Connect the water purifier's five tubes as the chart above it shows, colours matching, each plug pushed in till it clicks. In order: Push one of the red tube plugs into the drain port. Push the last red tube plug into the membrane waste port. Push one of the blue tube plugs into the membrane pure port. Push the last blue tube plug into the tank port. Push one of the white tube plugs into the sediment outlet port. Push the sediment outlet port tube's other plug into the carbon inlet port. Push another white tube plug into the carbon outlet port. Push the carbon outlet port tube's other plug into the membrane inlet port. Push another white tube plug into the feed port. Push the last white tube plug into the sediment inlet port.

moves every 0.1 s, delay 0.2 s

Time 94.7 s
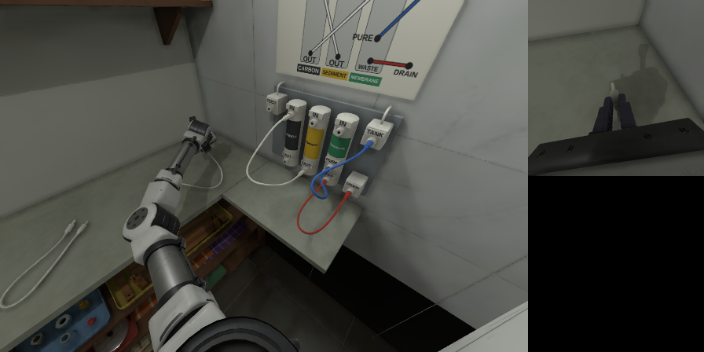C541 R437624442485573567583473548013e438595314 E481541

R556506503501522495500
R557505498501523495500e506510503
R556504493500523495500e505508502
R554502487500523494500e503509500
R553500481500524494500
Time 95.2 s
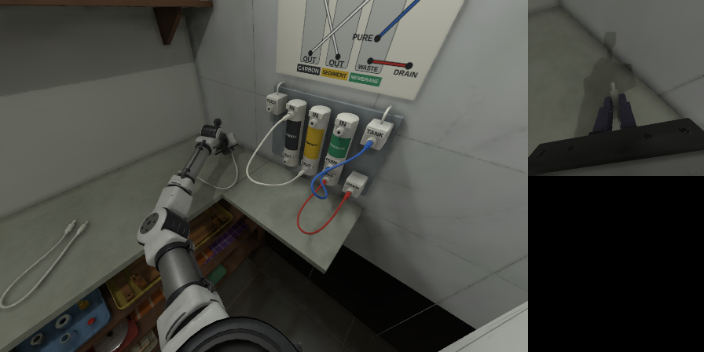C541 R465627442518572567593465513013e441601315 E481541

R548497473499523494500
R544493466498522494500
R537490459498520494500
R531489455498519494500e490512486
R525487452498517495500e487510484
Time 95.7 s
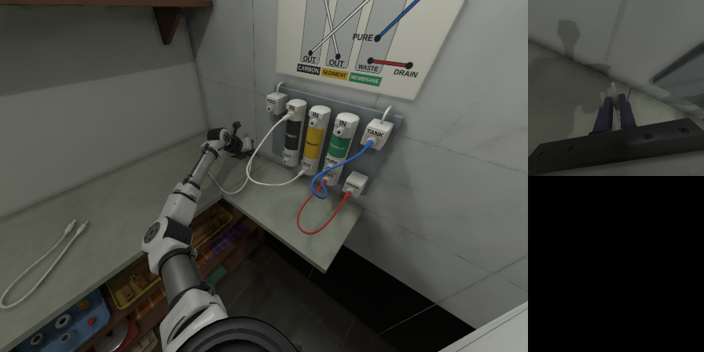C541 R491625427551569552586454476013e441608312 E481541

R522487450498516495500e488510484
R520486450498515495500e490510485
R519486452497514495500e493509488
R519488459497513496500e496507492
R517491467497511497500
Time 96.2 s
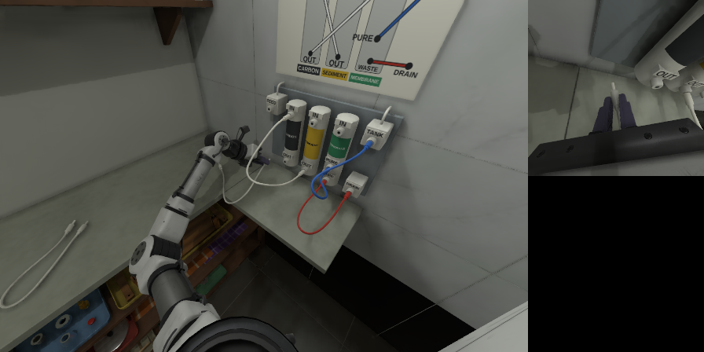C541 R504617400570564532570446454013e435614304 E481541

R514494479497508498500
R511497489498505499500
R507499496
R502499499500501500500
R500500500
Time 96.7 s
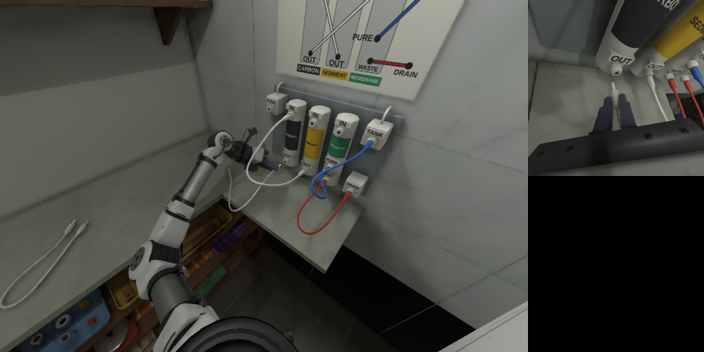C541 R511614390576562520562442447013e435616303 E481541

R500500500
hold
hold
hold
hold
hold
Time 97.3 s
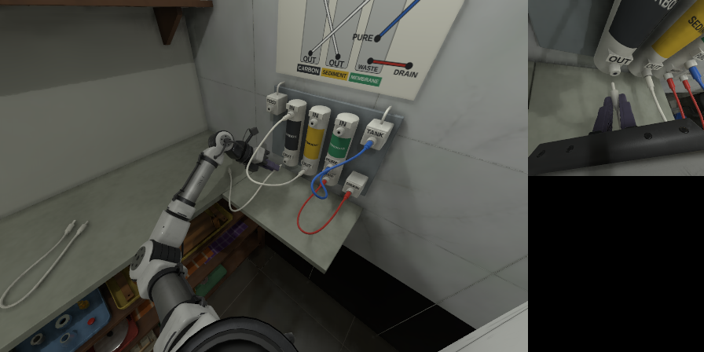C541 R511614390576562520562442446013e435616303 E481541

hold
hold
hold
hold
hold
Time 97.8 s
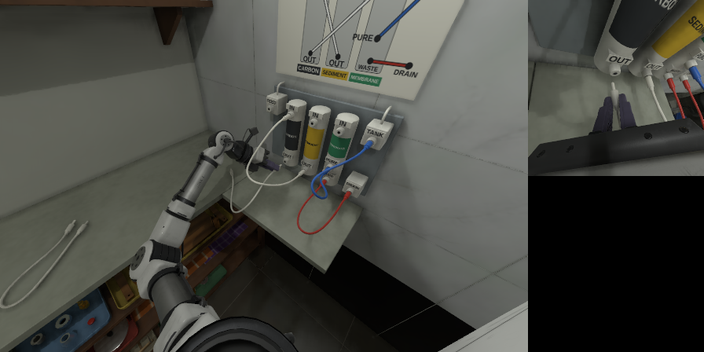C541 R511614390576562520562442447013e435616303 E481541

hold
R502498500
R504497501
R505496501
R504496501
R504498502
R504500503
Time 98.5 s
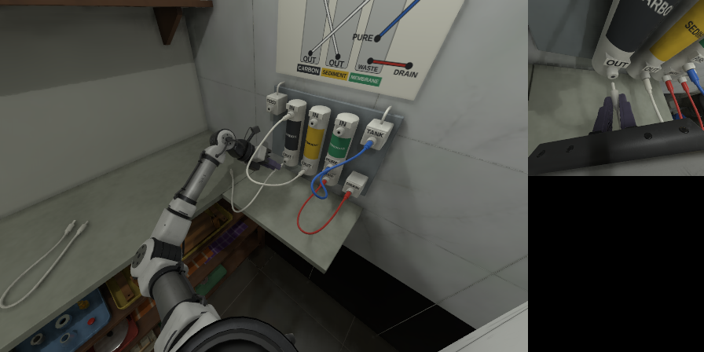C541 R513612391576562520562442447013e436615305 E481541

R504500504
R504500504
R504500504
R503500505500499499500
R504500505
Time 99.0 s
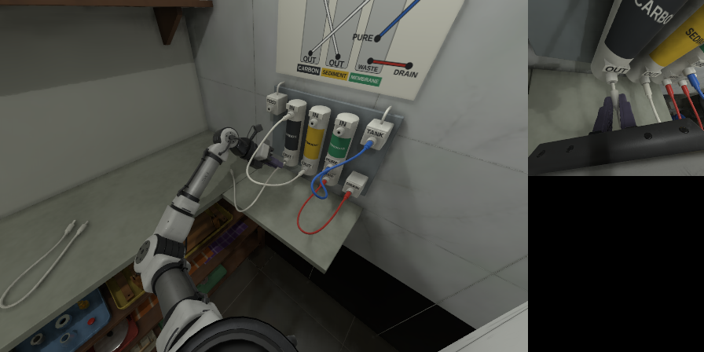C541 R515612393576562520562442447013e437614306 E481541

R505501505
R505501505
R505501505
R506501506500500500500
R507501507
